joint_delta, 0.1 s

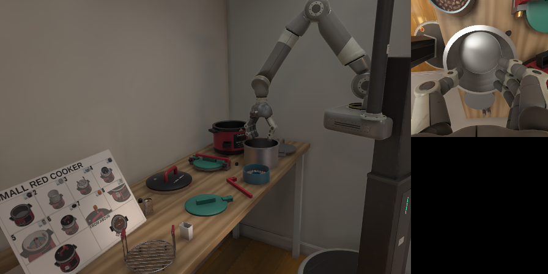R joints -29 29 3 119 -13 37 10, 455 243 159, 0 0 -100, 97 26 0, 72, tips 0 -48 176, 30 46 178, 0 46 178, -30 46 178. Torso joints 893. Base. Camera -640 1325 607, 80 -53 -28, -57 -82 -5

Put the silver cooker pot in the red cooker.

R499515499498503485505501t500499500i500500500m500500500r500500500
